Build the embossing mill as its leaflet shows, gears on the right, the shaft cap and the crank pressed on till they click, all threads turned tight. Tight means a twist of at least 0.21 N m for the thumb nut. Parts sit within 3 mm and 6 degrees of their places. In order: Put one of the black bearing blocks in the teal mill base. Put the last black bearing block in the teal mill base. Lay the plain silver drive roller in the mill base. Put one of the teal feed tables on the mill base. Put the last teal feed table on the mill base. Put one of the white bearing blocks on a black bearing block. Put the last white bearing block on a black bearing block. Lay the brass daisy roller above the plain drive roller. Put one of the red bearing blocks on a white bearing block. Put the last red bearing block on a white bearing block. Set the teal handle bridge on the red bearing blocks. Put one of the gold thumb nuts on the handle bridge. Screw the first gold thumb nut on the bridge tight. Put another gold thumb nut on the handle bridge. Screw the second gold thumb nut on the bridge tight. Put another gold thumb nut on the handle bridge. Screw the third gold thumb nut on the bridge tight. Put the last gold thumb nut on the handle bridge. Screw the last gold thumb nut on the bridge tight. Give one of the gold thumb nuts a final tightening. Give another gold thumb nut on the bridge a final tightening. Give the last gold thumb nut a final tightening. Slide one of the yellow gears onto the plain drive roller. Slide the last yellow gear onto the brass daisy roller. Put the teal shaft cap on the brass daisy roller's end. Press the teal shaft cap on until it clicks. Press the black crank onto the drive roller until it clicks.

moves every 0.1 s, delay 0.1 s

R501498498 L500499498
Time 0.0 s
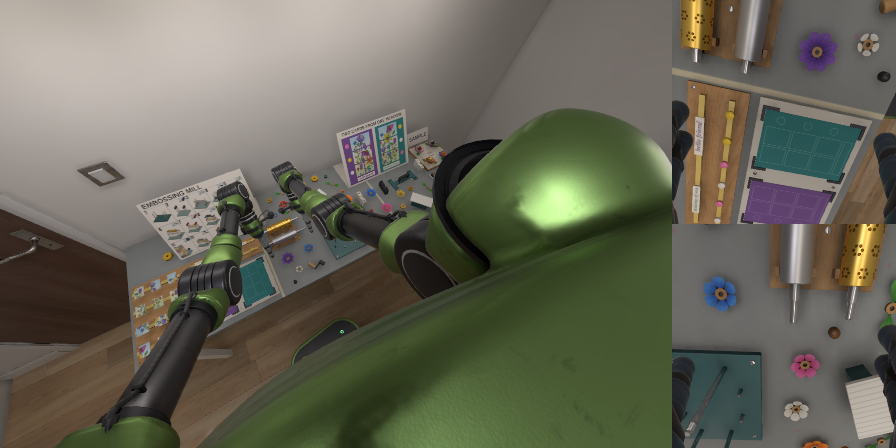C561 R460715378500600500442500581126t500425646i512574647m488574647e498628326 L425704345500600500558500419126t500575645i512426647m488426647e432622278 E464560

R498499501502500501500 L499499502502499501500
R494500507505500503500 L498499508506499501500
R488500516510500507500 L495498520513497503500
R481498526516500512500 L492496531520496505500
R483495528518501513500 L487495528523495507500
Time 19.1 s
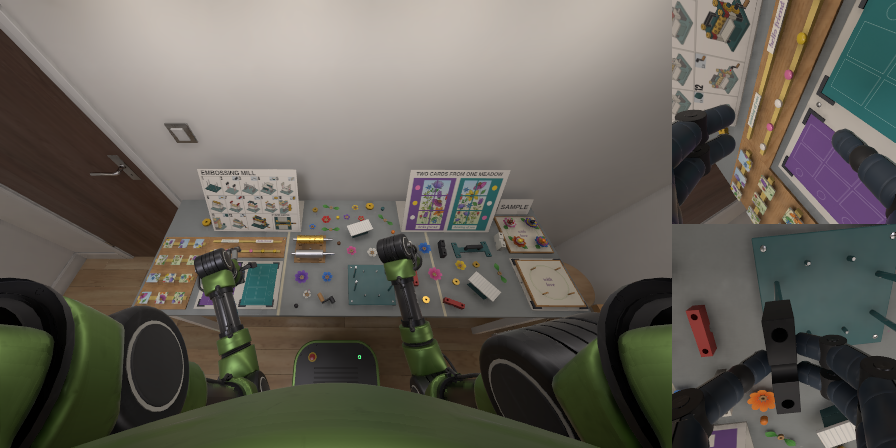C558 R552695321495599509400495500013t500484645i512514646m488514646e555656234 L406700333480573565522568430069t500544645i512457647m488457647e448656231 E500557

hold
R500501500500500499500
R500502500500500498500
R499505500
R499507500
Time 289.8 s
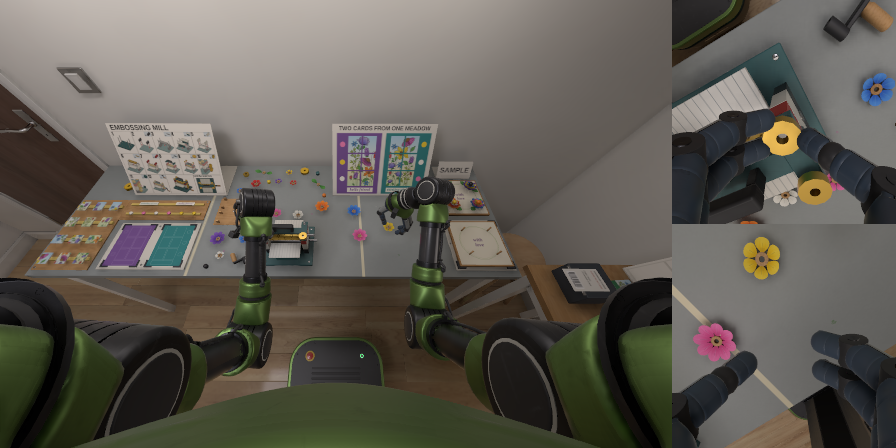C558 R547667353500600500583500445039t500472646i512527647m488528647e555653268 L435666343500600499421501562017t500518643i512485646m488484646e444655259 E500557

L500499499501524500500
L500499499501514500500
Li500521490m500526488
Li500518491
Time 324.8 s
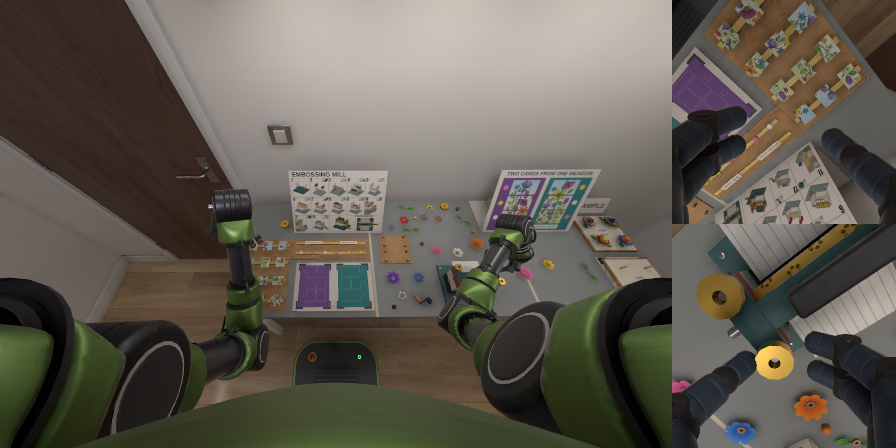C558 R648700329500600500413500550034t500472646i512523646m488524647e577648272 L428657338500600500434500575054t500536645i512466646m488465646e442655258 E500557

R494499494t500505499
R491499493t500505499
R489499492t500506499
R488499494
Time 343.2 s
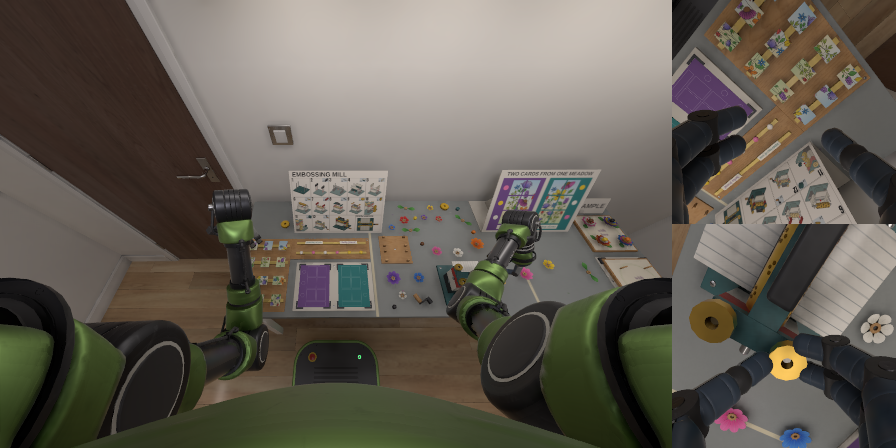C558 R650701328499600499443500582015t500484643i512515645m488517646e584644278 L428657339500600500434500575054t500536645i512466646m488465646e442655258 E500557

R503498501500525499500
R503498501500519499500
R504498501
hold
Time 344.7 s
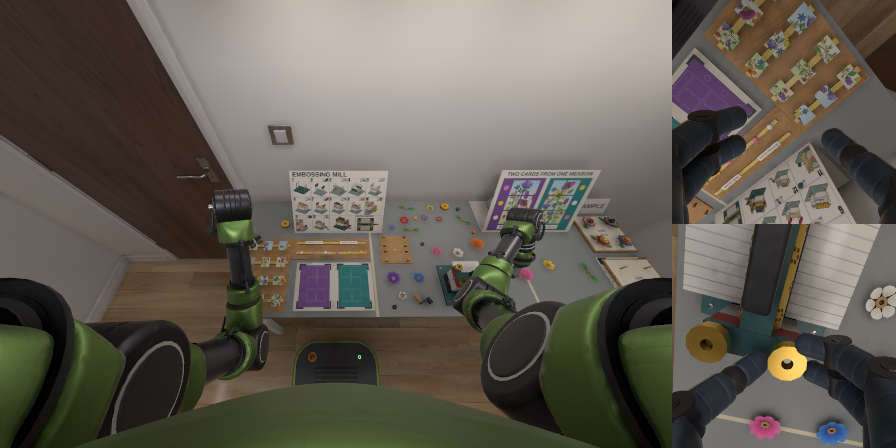C558 R651701328500600500465500594025t500478644i512520646m488521646e587641280 L428657338500600500434500575054t500536645i512466646m488465646e442655258 E500557

Rt500501500
R496489500502498499500
R487471501506494497500i500498499
R474454503511488494500
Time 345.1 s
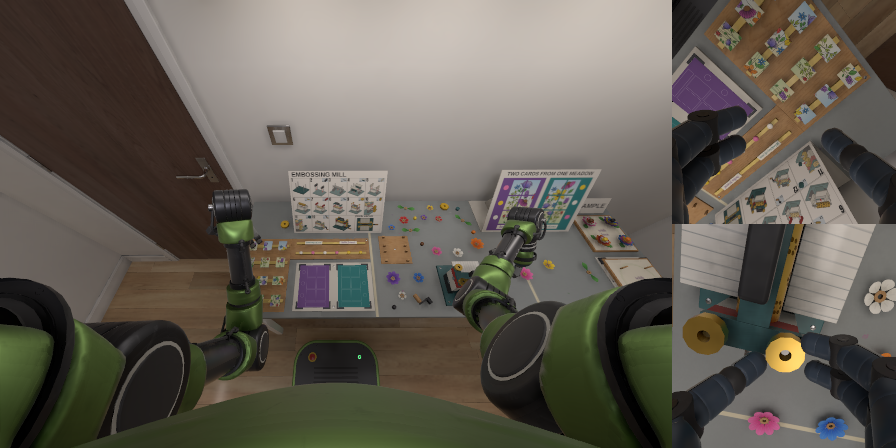C558 R650698328501600502464499593024t500479644i512519645m488522647e585642279 L428657338500600500434500575054t500536645i512466646m488465646e441655258 E500557

R460443506517481491500t500499501i500501500m500501500
R449440508521475487500t500497501i500503501
R435445510524469482500t500497501i500504501m500501500
R424455512525464477500t500497501m500501500
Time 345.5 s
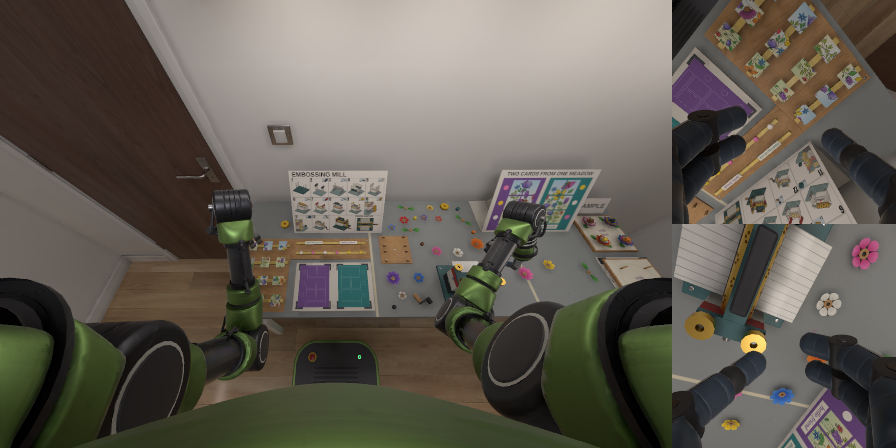C558 R636680332511596524441487580027t500477645i512521646m488523647e571651267 L428657338500600500434500575054t500536645i512466646m488465646e442655258 E500557

R416470514522461474500i500502501
R413483516516460473500i500502501
R412492518507460475500
R412497519500461476500
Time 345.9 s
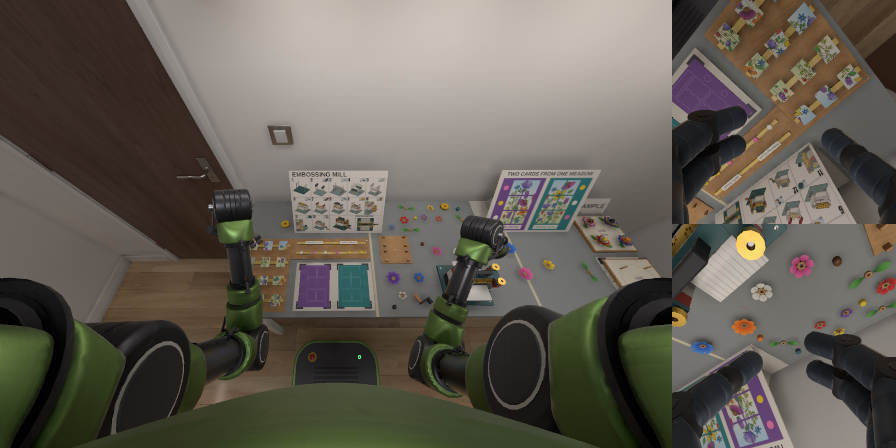C558 R606672339521584550408500539030t500476645i512523647m488523647e554657244 L428657339500600500434500575054t500536645i512466646m488465646e442655259 E500557

R413499520495461477500
R414500520492461478500
R414500520487461480500
R414500521481461484500
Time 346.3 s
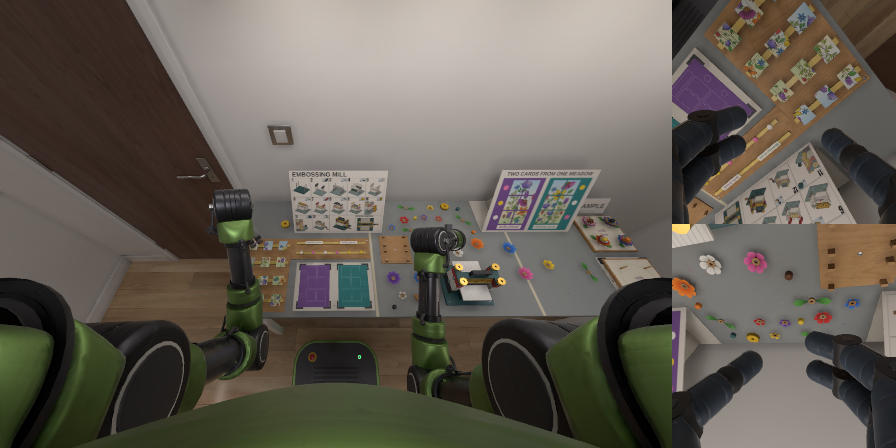C558 R581672345521584550403523502031t500476645i512523647m488523647e553656235 L428657339500600500434500575054t500536645i512466646m488465646e442655259 E500557

R413502522474459489500
R414508523467458495500
R418525522464458500500
R424541521464460504500
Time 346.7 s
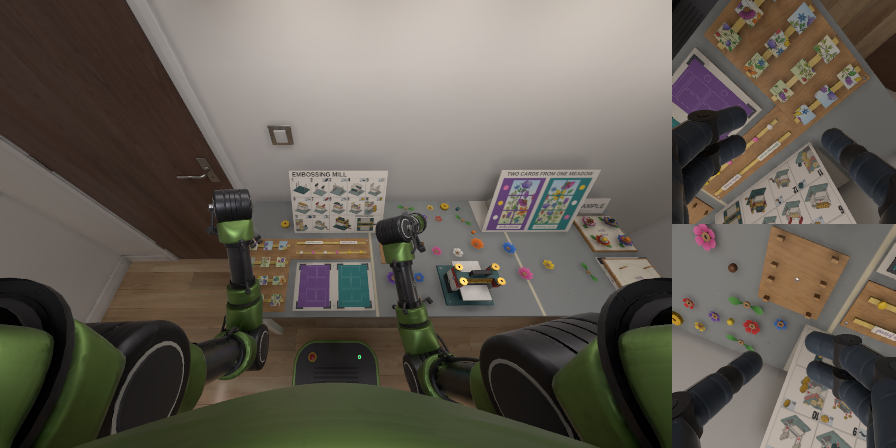C558 R550676353509597523418521446031t500476645i512523647m488523647e551656249 L428657339500600500434500575054t500536645i512466646m488465646e442655258 E500557

R440541516471468506500
R457530511479477506500
R475515505488486505500
hold
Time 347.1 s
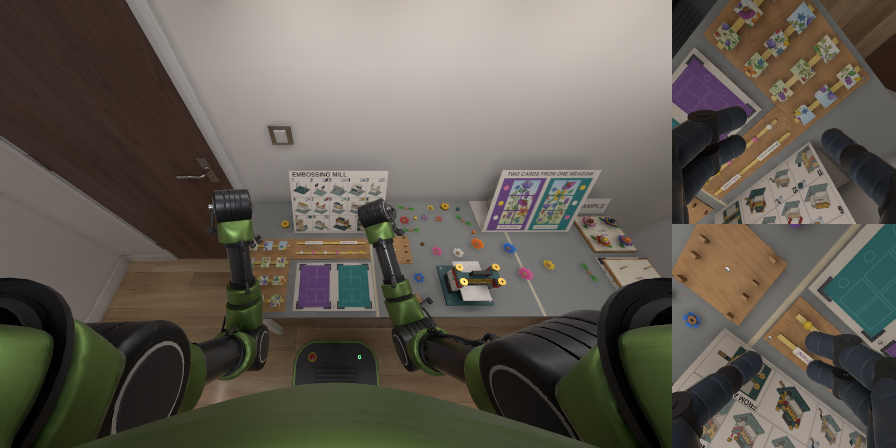C558 R537686356501600502434502425031t500476645i512523647m488523647e548654261 L428657338500600500434500575054t500536645i512466646m488465646e442655258 E500557

hold
hold
hold
hold
hold
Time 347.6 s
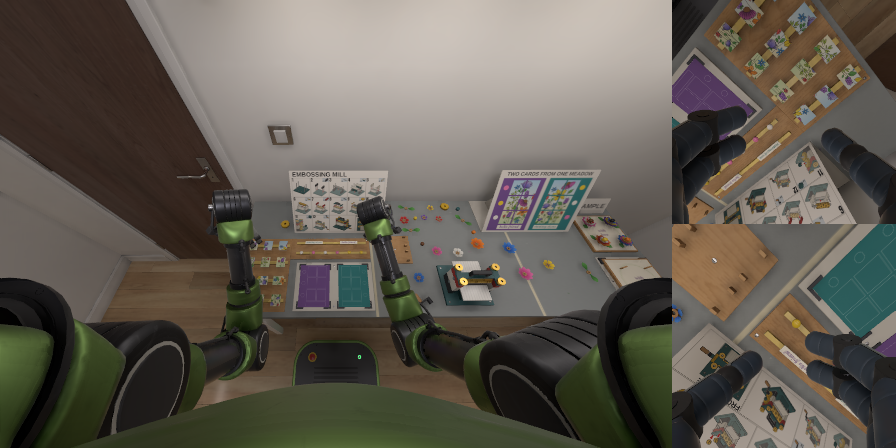C558 R536686356500600500436500423031t500476645i512523647m488523647e547654262 L428657338500600500434500575054t500536645i512466646m488465646e442655258 E500557

hold
R501500499
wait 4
B498495500
B495486500
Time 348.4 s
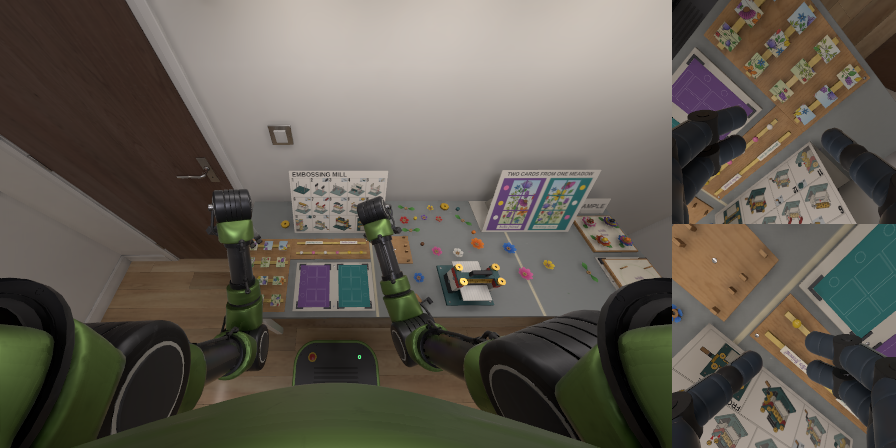C558 R536687356500600500436500423031t500476645i512523647m488523647e548654262 L428657338500600500434500575054t500536645i512466646m488465646e443655258 E500557

B492475500
B488466500
B485456500
B482448500
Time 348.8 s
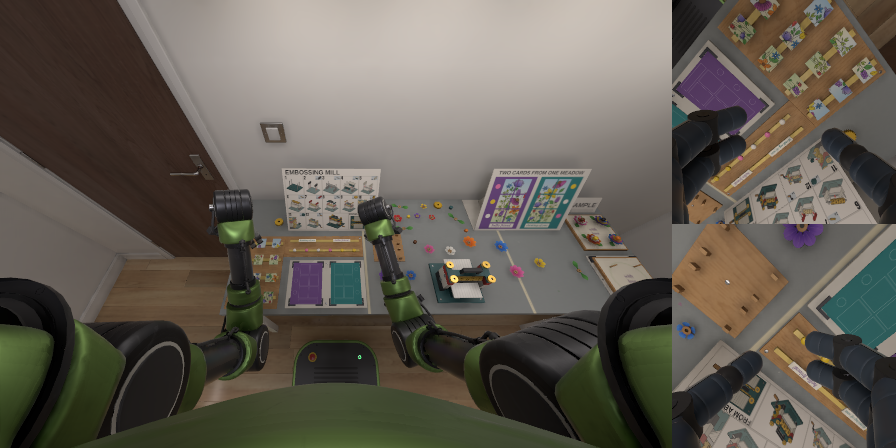C558 R537687356500600500436500423031t500476645i512523647m488523647e549654261 L429657338500600500434500575054t500536645i512466646m488465646e444655257 E500557

B480442500
B478438500
B478435500
R500500499 B478435500
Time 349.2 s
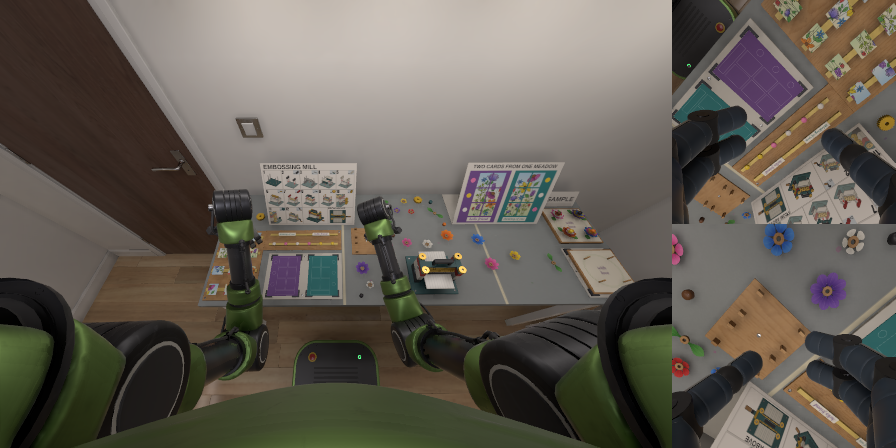C558 R536686356500600500436500423031t500476645i512523647m488523647e548654262 L428657338500600500434500575054t500536645i512466646m488465646e442655258 E500557

B478436499
B478439499
B480444500
B483450500
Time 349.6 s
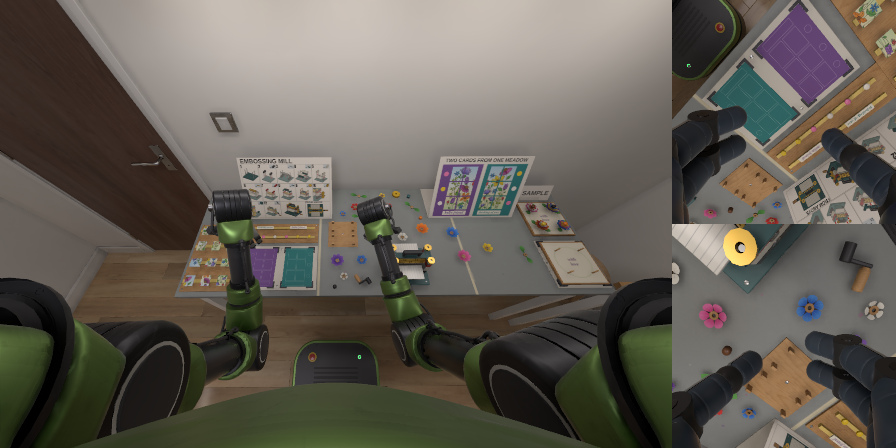C558 R535687356499600500436500423031t500476645i512523647m488523647e546654262 L428656338500600500434500575054t500536645i512466646m488465646e441655258 E500557

B486458500
B489467500
B492478500
B496488500
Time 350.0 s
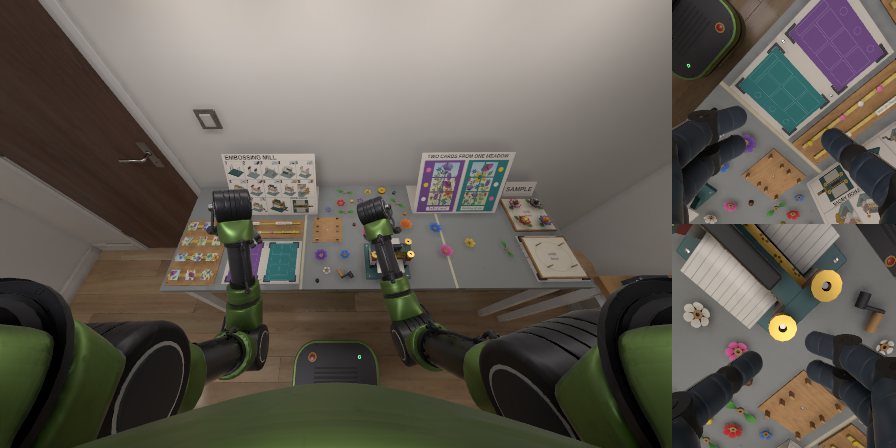C558 R535687356499600500436500423031t500476645i512523647m488523647e546654263 L427656339499600500434500575054t500536645i512466646m488465646e440655259 E500557

hold
hold
hold
hold
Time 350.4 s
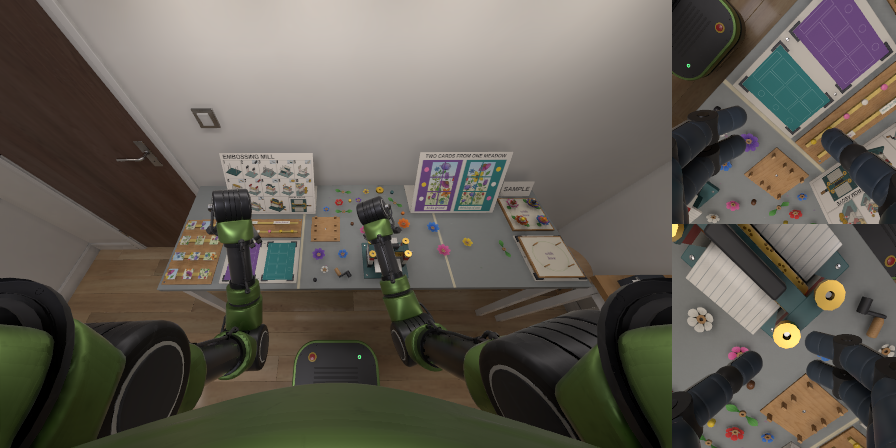C558 R536687356500600500436500423031t500476645i512523647m488523647e548654262 L429657338500600500434500575054t500536645i512466646m488465646e443655258 E500557

hold
R502501498
R500508500
R498517501
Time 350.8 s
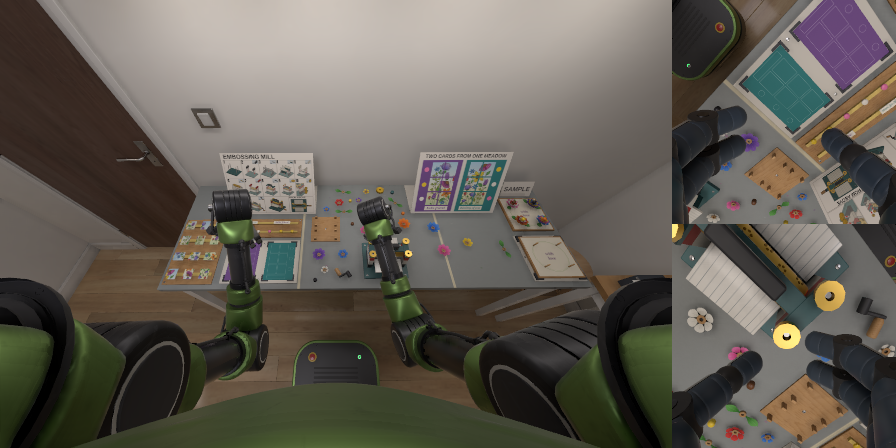C558 R536687356499600500436500423031t500476645i512523647m488523647e547654262 L428657338500600500434500575054t500536645i512466646m488465646e442655258 E500557

R498523502
R498524501
R499518500
hold
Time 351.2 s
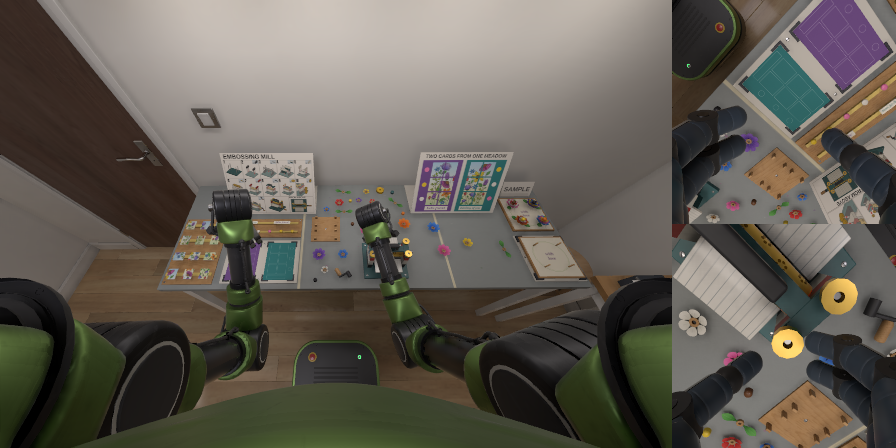C558 R535695357500600500436500423031t500476645i512523647m488523647e548654261 L428657338500600500434500575054t500536645i512466646m488465646e442655258 E500557

hold
R501500499500500500500
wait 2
R500502499
R500505499
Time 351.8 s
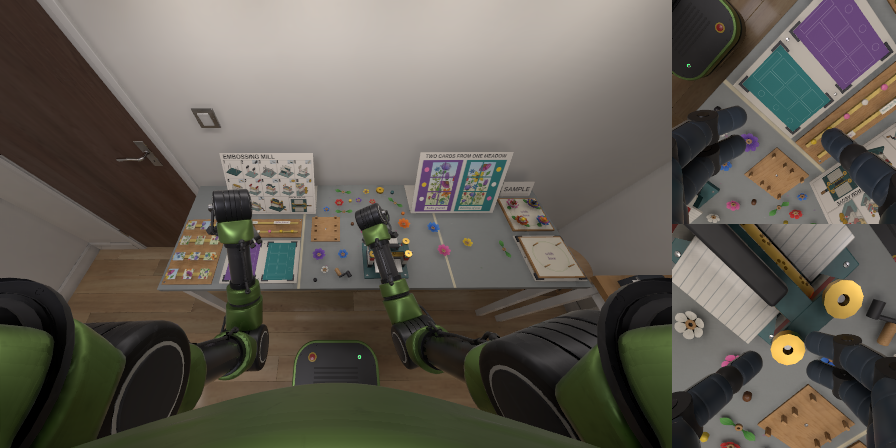C558 R535696357500600500436500423031t500476645i512523647m488523647e548654261 L428657338500600500434500575054t500536645i512466646m488465646e442655258 E500557

R499510498
R499512498
R499511498500499499500
R500508499t500504500i500496500m500496500
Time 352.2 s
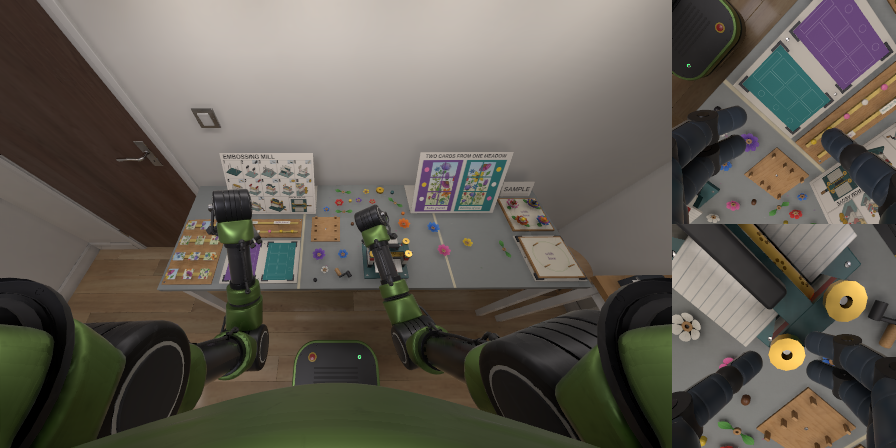C558 R535699357500600500436500423031t500476645i512523647m488523647e548655261 L428657338500600500434500575054t500536645i512466646m488465646e442655258 E500557

Rt500505500i500495500m500495500
Rt500505500i500495500m500495500
Rt500505500i500495500m500495500
Rt500501500i500495500m500495500
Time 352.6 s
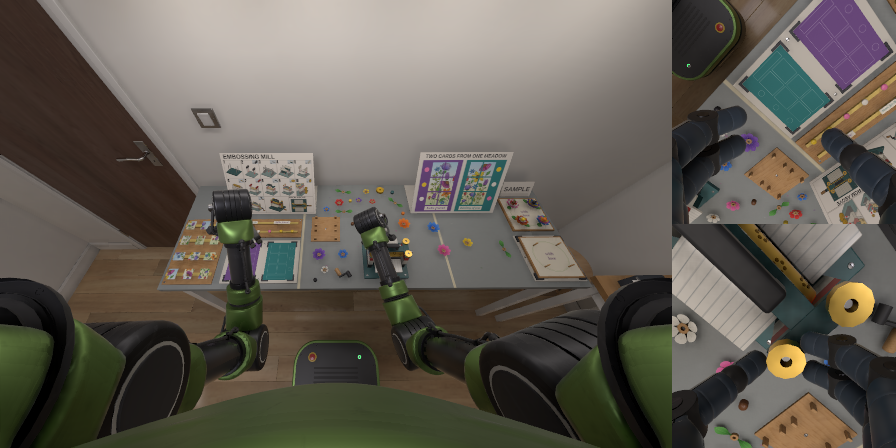C558 R535701357500600500436500423022t500480646i512519647m488519647e548655261 L428657338500600500434500575054t500536645i512466646m488465646e442655258 E500557

Rt500506498i500495498m500496499
Rt500518492i500486494m500487495
Rt500528485i500479490m500480490
Rt500527486m500480491
Ri500479491
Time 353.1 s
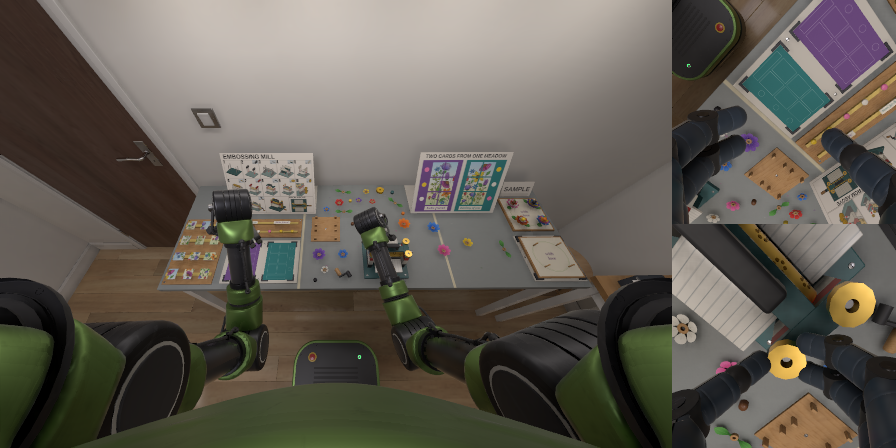C558 R535701356500600500436500423017t500483644i512517646m488516646e548655260 L428657338500600500434500575054t500536645i512466646m488465646e442655258 E500557

R500498499500502500500t500527486i500477490m500479491
R500498499500509500500t500528485m500478490
R500498499500518500500
R500498499500530500500
R500498500501538500500
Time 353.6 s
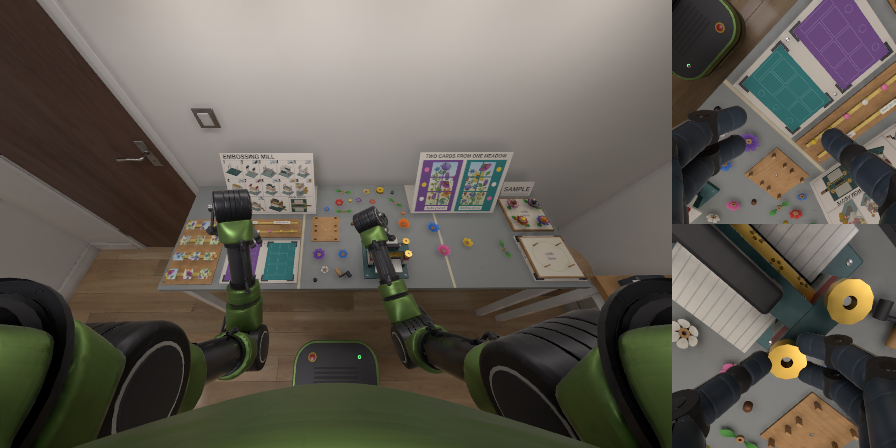C558 R535701357500600499428500430017t500483644i512517646m488516646e547654263 L428657338500600500434500575054t500536645i512466646m488465646e442655258 E500557

R500498500501539500500
R500498500501533499500
R500498499500522499500
Ri500475489m500481491
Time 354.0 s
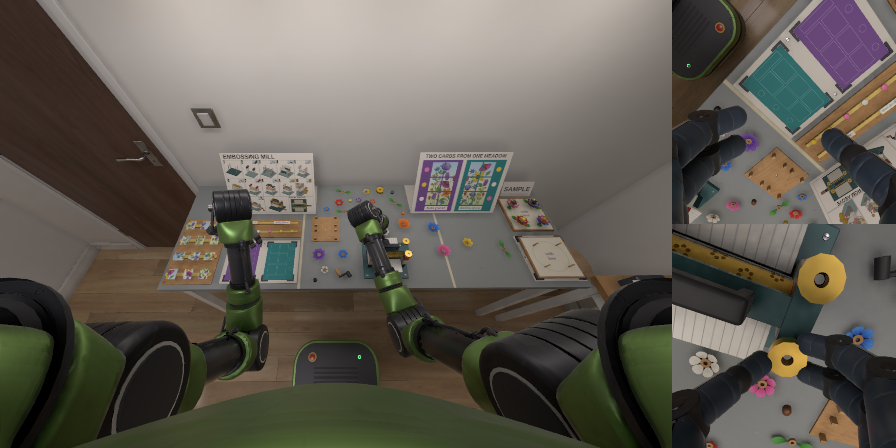C558 R535701357500600500406500467016t500483644i512517646m488514645e545652269 L428657338500600500434500575054t500536645i512466646m488465646e442655258 E500557

R500498499
hold
hold
R500498500500509500500
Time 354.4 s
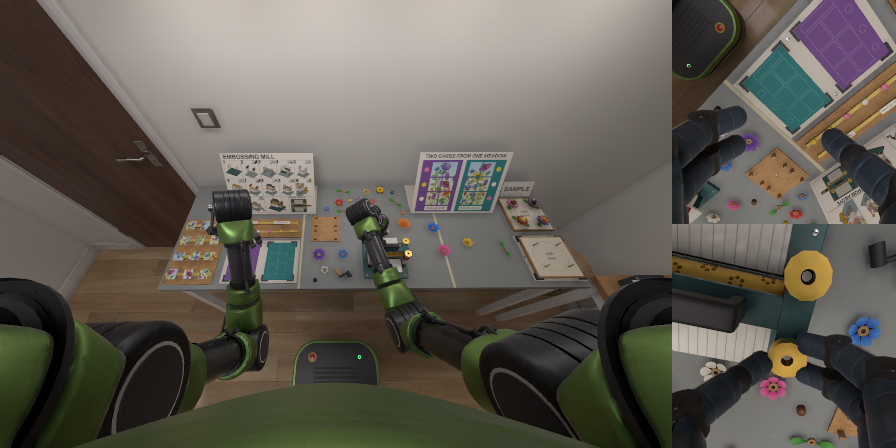C558 R535701357500600500405500470015t500483644i512517646m488515645e544652270 L428657338500600500434500575054t500536645i512466646m488465646e442655258 E500557

R500498500500517500500
R500498500500524500500t500527486i500477489
R500499501501524500500
R500498502501518500500
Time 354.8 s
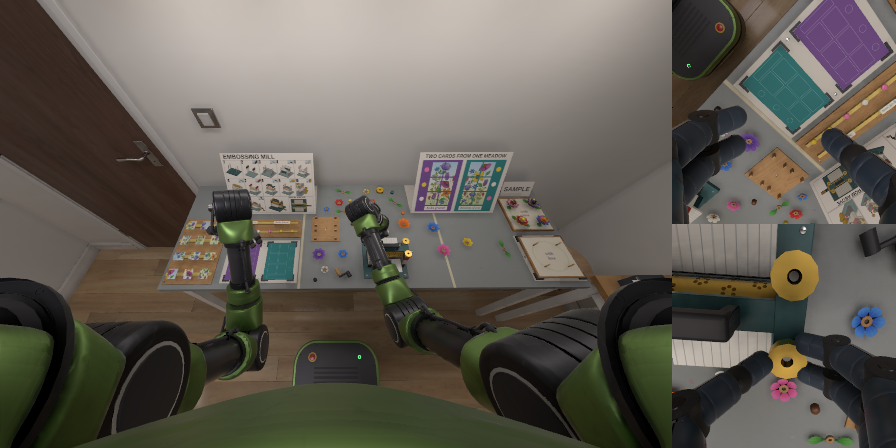C558 R535701357500600499400500490015t500484644i512516646m488516645e543651273 L428657338500600500434500575054t500536645i512466646m488465646e442655258 E500557

Ri500478490m500478490
hold
hold
hold
